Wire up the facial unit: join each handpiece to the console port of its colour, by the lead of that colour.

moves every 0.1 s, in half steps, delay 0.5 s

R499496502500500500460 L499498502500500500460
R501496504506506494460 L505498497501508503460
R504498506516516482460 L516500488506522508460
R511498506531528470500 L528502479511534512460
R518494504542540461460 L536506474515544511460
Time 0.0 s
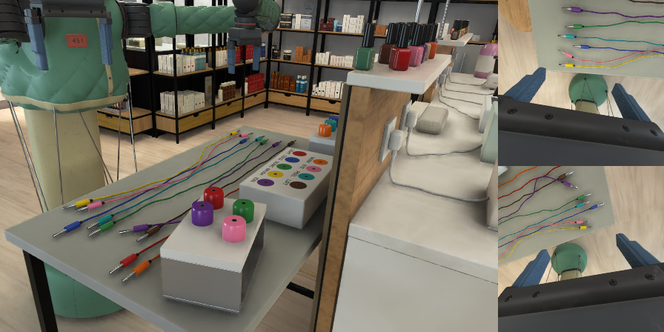C522 R422527424500600500438500422110e297490418 L496546557500600500437500422110e514507681

R527494500549546459460e458540501 L541510469517550512464
R536490499553550460474 L548516467519554512500e513482414
R545486498556554463500 L551524466522556509500e509448413
R554486494562558465500 L553530465523556507500e505430401
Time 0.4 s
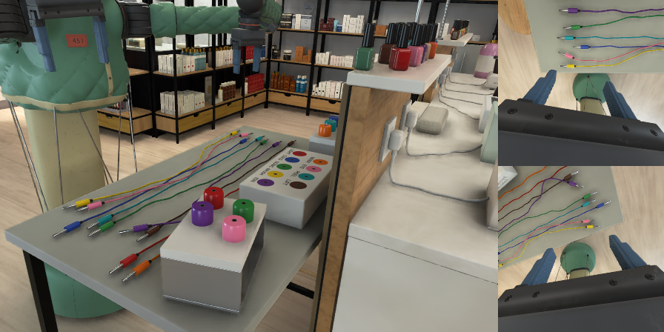C522 R424527425513598512430517431070e292494417 L500547554495600505426500432060e516508676

R558486489564558470500 L556538463524556504500e499428397
R554486488564552476500 L556546463523556501500e493430391
R555486484566552479500 L558558464524558497500e491452390
R560486475563556480500 L558566464525558495500e493492391
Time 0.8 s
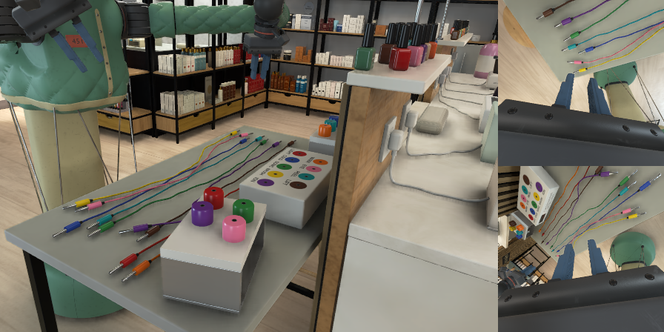C522 R432525424548580535423558475024e281502418 L510551547491597523406499467024e518503661

R566488458559562481500 L556576463523558493500e495520398
R566494444550564482500 L551578464521554492500e494530408
R554496448538556485500 L540566473518544491500e493528422
R528498471520532490500 L519536487508526494500
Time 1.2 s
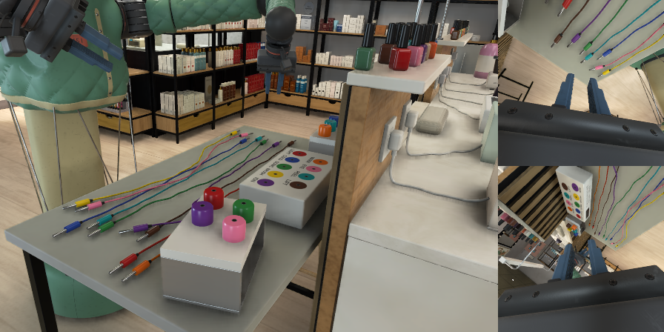C522 R444523420577549541437568537024e277509419 L523562538503591542400499509024e517488640

R511496487508518494500 L508516496501514496500
R506498489505514497500 L505508497501508496500
R506498489505512497500 L505510497501506496500
R508502488505512497500e520496496 L506512496503508499500
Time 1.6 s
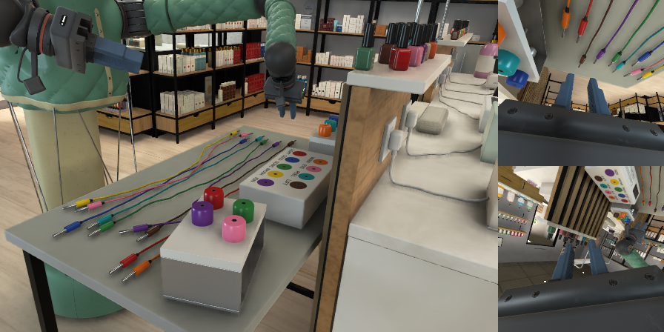C522 R458523409595527516471551581024e279509418 L534578530525582552411499546024e516492623

R510504488507512498500 L508512496503508499500
R509502490507512498500 L507510498503508499500
R508500494505512497500 L504510499501508498500
R509498497505512497500 L505508497501508496500
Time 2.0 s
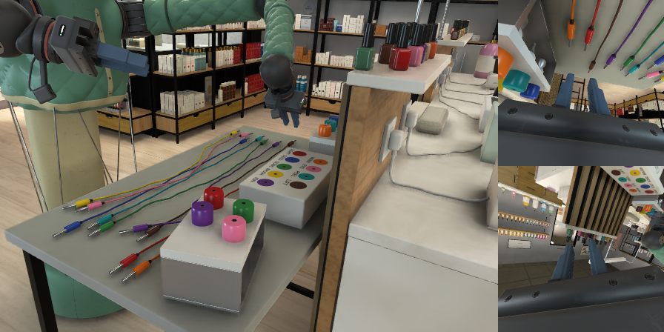C522 R459523405597523507482547586024e280505418 L536581529531580551415500553024e515493620

R506498494505512497500 L505510497503506497500
R506500494505510497500 L505510497503506499500
R508504494506510500500 L507510498503508499500
R506504487509514499500 L508512496503508499500
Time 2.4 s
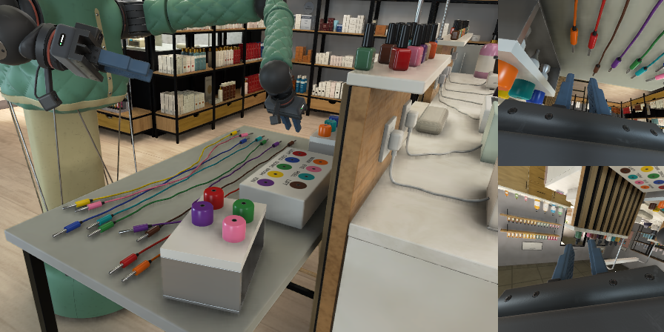C522 R462525402598521499492542590024e282497418 L538584527536579550419500558024e515494619

R505506478514524496500 L510520495503512497500
R503516470522532497500e572424519 L513526494504516495500
R505516466527536496500e561468507 L513530492504516495500
R503524465531538495500e553498498 L511528491504514495500e499532470
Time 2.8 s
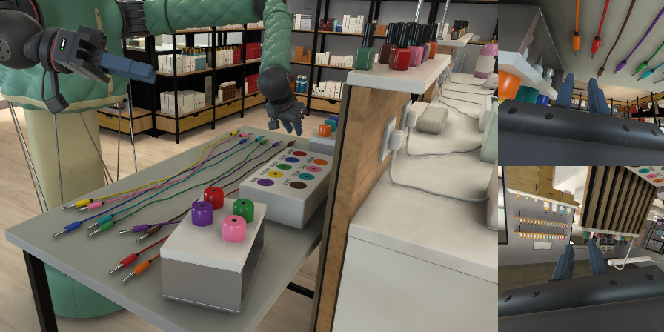C522 R463526399598520493499539592024e288480421 L539587526539577550422500562024e515495617

R500530468535542496500e554502496 L506518496503508497500e498530480
R497536472541546496500e559500498 L499512502
R495536475540550498500e565494500 L498506506
R494538479537554501500e576486505 L500502506
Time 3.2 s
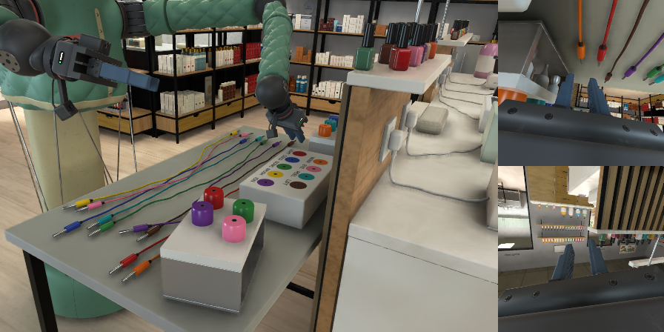C522 R464529393595519475520524595024e298464425 L541593524546574548428500570024e515497613

R491542482536558505500e587484509
R488548484534566511500e598496508
R485552487531574516500e600530496
R482564490527580519500e604570485
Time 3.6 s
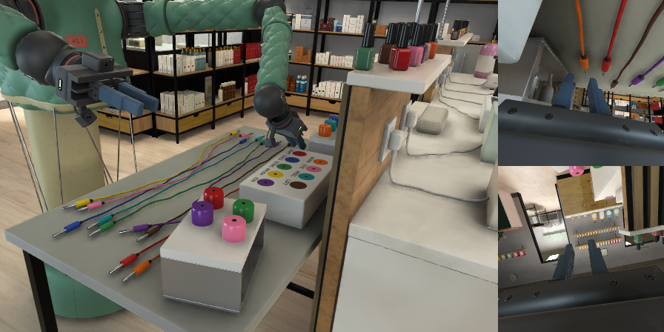C522 R464537385583527451552496585024e306462425 L542596523549573547431499572024e515500612

R481574494526578523500e612588485
R483592501521570526500e628580499
R488608505514558523500e635576510
R496622507507538517500e616582510
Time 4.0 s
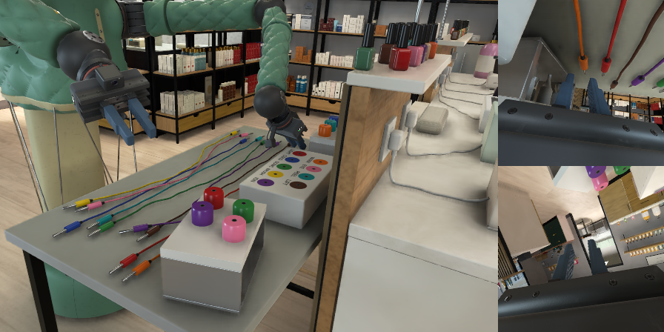C522 R462548381549547427586483548024e321462426 L542596524549573547431500572024e515500613

R498624506502516507500e582582505
R497608503e544590495 L497496501
R497574501e517600487
R496550501e506584489
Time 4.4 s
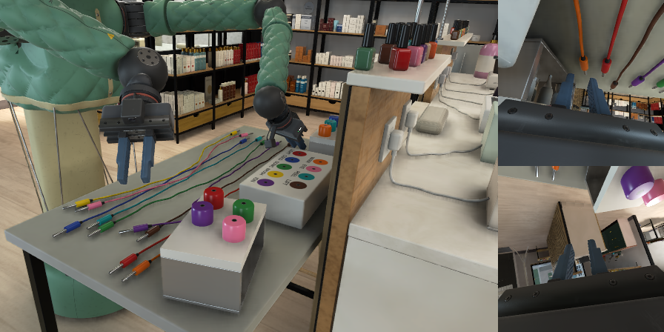C522 R458568379499564423600497496024e343476425 L542596523549573547431500572024e515500612

R497530501e510564495
R501510503e515538500
Re518520504
hold
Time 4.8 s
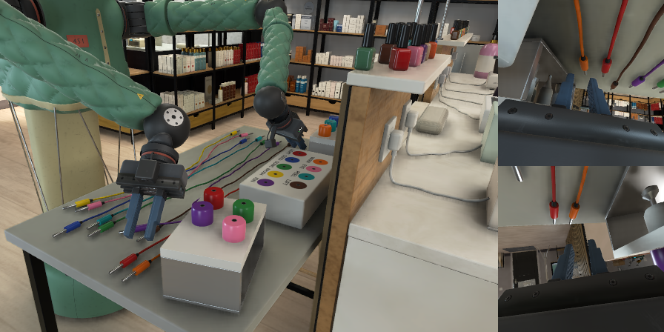C522 R458592380492565424599500489024e351493424 L542596524549573547431500572024e515500613

hold
hold
hold
R499494502 L499496504
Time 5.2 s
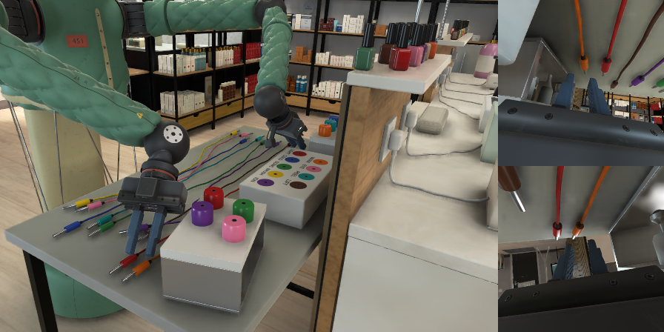C522 R458597380492565424599500489024e350499422 L542597524549573547431500572024e515500613

R499492504
L499494504
hold
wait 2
R500510500499500502500e518540502 L501512503
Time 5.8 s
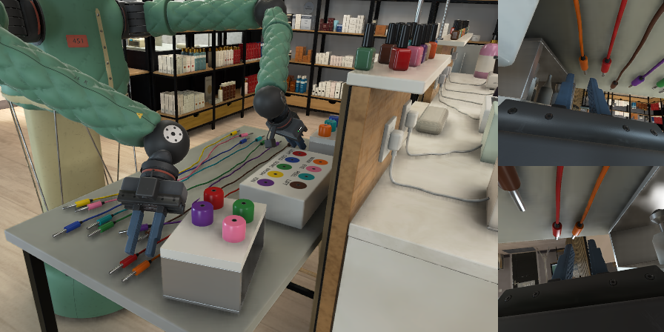C522 R458596380492565424599500489024e349499422 L542596524549573547431500572024e515500613

R501522498e513556500 L501526503
R498528499e516554501 L501528503
R499522502e520536504 L499526502
R499516502 L499518502
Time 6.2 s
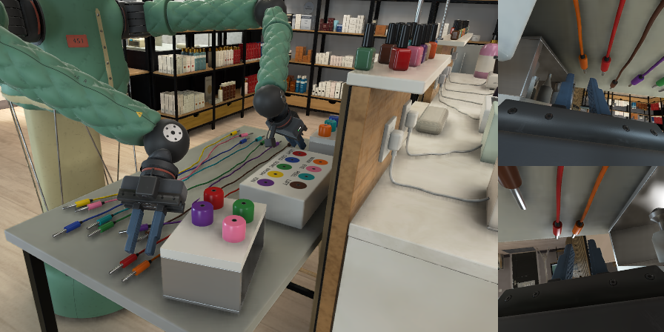C522 R458596380492565424599500489024e349499422 L542596524549573547431500572024e515500613

R499510504 L499514504
R497506503
L499502502
hold
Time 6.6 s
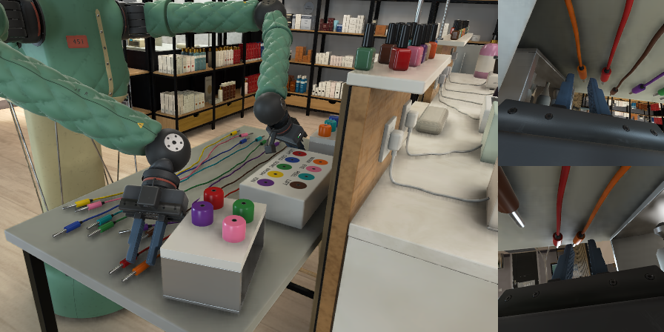C522 R458602379491564424599501489024e349507422 L542603524549573547431499572024e515503612

hold
L499502502500500500476
L499500502
hold
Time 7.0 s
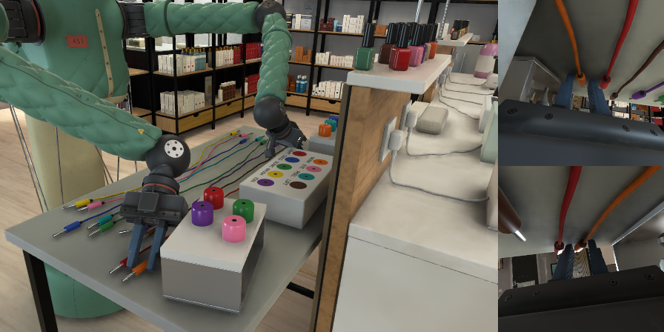C522 R458604379492564424599500489024e350508422 L543604524549573547431500572024e515504611

hold
hold
hold
R499498502500500500476
hold
